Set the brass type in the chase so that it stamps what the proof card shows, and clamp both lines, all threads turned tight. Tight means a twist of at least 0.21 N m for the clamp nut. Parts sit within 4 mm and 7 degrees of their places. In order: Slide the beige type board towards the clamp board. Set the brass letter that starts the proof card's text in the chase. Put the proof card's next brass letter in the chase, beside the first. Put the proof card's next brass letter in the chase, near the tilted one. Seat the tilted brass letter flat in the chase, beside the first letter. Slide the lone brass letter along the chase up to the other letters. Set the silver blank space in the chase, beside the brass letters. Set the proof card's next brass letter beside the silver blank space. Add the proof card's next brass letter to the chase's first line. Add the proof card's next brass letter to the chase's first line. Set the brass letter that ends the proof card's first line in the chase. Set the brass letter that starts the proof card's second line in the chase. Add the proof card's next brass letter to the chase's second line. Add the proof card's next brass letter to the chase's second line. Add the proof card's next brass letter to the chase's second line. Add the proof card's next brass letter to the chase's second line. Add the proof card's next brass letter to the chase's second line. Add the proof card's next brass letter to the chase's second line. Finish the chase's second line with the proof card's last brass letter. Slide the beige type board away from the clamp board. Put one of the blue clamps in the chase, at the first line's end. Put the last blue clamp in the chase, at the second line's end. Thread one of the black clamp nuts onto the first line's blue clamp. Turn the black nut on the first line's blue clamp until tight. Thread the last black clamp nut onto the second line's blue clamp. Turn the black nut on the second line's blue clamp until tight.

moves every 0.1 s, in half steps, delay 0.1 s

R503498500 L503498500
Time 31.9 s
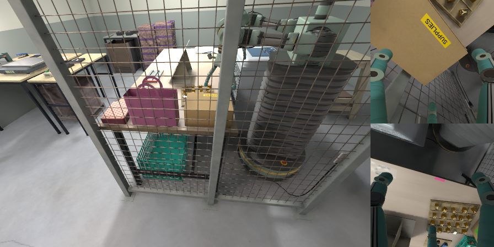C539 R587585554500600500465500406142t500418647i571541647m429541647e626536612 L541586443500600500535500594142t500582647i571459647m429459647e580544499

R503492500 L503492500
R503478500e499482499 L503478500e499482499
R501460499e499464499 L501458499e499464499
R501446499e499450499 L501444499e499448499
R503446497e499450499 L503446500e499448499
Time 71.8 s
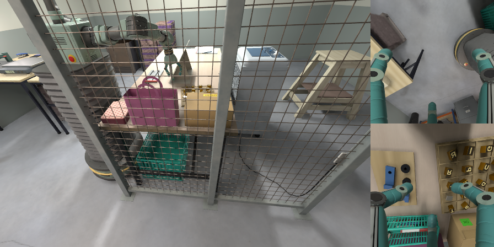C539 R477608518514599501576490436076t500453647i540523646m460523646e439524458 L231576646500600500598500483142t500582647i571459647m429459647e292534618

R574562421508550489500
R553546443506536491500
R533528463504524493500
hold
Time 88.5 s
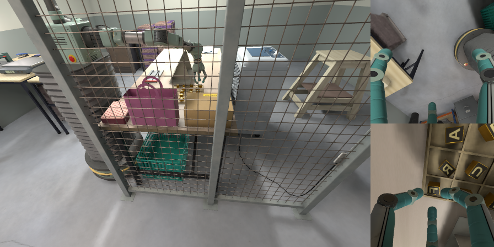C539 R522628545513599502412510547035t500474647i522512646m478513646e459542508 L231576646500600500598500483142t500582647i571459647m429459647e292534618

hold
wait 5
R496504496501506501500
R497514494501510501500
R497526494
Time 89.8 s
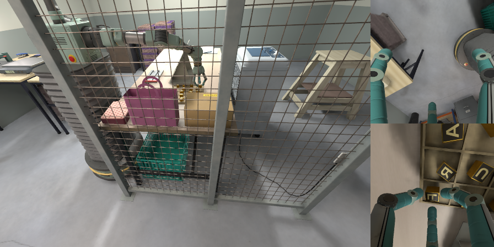C539 R522634544512599502414509551035t500474647i522512646m478513646e459544512 L231576646500600500598500483142t500582647i571459647m429459647e292534618

hold
hold
Rt500504500i497498500m503498500
Rt500512500i490495500m510494500
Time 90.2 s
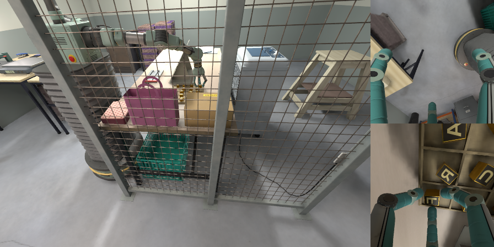C539 R522635544512599502414509551035t500474647i522512646m478513646e459545513 L231576646500600500598500483142t500582647i571459647m429459647e292534618

Rt500512500i490494500
Rt500503498i496497498m504498498
Rt500507494i489491492m507496494
Rt500513491i482487487m513493490
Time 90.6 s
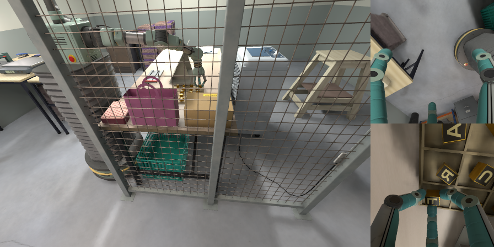C539 R522635544512599502414509551024t500479647i518512648m486508646e459545513 L231576646500600500598500483142t500582647i571459647m429459647e292534618

Rt500514493
Rt500511495i487489492m508496496
Rt500508496i491490494m504499498
Ri491489494
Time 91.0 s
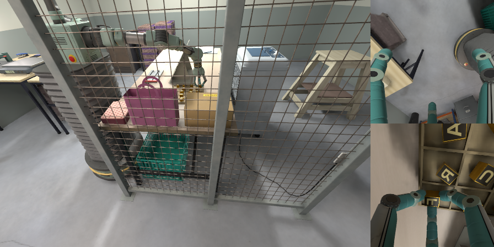C539 R522636544512599502414509551021t500479645i517512646m488507643e459545513 L231576646500600500598500483142t500582647i571459647m429459647e292534618

hold
hold
R496486499
R496474499
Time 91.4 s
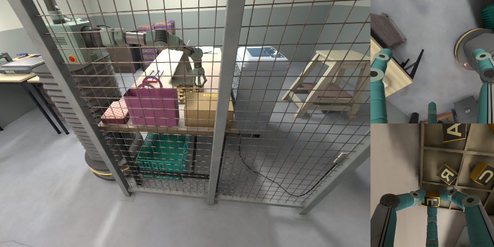C539 R522636544512599502414509551021t500479645i517512646m487507643e459545513 L231576646500600500598500483142t500582647i571459647m429459647e292534618

R496456499
R493440496i491488494
R479430488
R461428474t500511496i489487492m506498498
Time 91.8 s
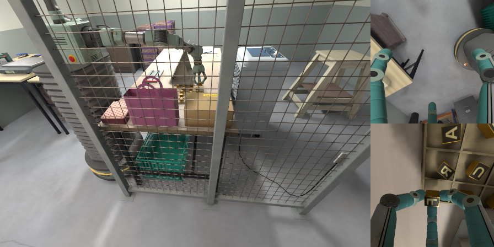C539 R521627543512599502414509551021t500478645i517511646m488507643e459542506 L231576646500600500598500483142t500582647i571459647m429459647e292534618

R434428456500502500500t500513495i487486491m507497497
R409426439500504500500t500514494i485485489m509495495
R384432432500504500500
R369440434500504500500i485484489
